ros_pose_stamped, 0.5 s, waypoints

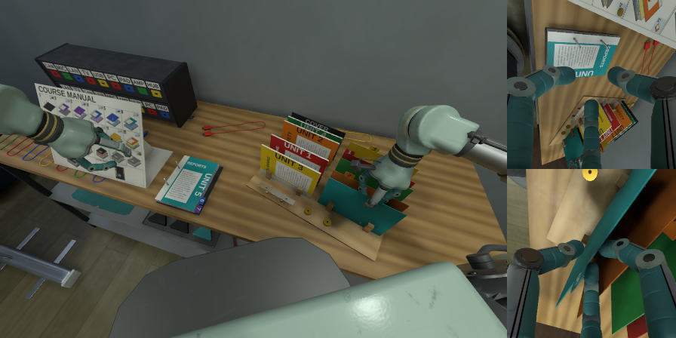R 305 -396 145, -11 11 -99, 66 -74 -15, 20, tips 0 -18 147, 15 9 147, -16 9 146. L 546 254 235, 30 -33 -89, 94 25 23, 40, tips 0 28 147, 24 -14 146, -24 -14 146. Base. Head -13 52. Camera 98 -17 653, 60 -14 -79, -23 -97 0
right_pose: {position: {x: 0.3051, y: -0.3962, z: 0.1454}, orientation: {x: -0.931, y: -0.357, z: 0.030, w: 0.070}}
right_gripper: {position: 0.0200}
right_thumb: {thumb_x: 0.0000, thumb_y: -0.0182, thumb_z: 0.1467}
right_index: {index_x: 0.0151, index_y: 0.0090, index_z: 0.1470}
right_middle: {middle_x: -0.0159, middle_y: 0.0089, middle_z: 0.1463}
left_pose: {position: {x: 0.5457, y: 0.2536, z: 0.2346}, orientation: {x: 0.610, y: 0.757, z: -0.036, w: 0.230}}
left_gripper: {position: 0.0400}
left_thumb: {thumb_x: 0.0000, thumb_y: 0.0281, thumb_z: 0.1467}
left_index: {index_x: 0.0242, index_y: -0.0140, index_z: 0.1464}
left_middle: {middle_x: -0.0242, middle_y: -0.0140, middle_z: 0.1464}
base: {forward: 0.0000, left: 0.0000, turn_left: 0.000}
head: {pan: -0.228, tilt: 0.909}

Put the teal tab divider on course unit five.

right_pose: {position: {x: 0.3051, y: -0.3963, z: 0.1452}, orientation: {x: -0.931, y: -0.357, z: 0.030, w: 0.070}}
right_gripper: {position: 0.0022}
right_thumb: {thumb_x: 0.0000, thumb_y: -0.0085, thumb_z: 0.1467}
right_index: {index_x: 0.0059, index_y: 0.0036, index_z: 0.1470}
right_middle: {middle_x: -0.0086, middle_y: 0.0052, middle_z: 0.1464}
left_pose: {position: {x: 0.5459, y: 0.2533, z: 0.2346}, orientation: {x: 0.610, y: 0.757, z: -0.036, w: 0.230}}
left_gripper: {position: 0.0405}
left_index: {index_x: 0.0243, index_y: -0.0143, index_z: 0.1470}
left_middle: {middle_x: -0.0243, middle_y: -0.0143, middle_z: 0.1470}
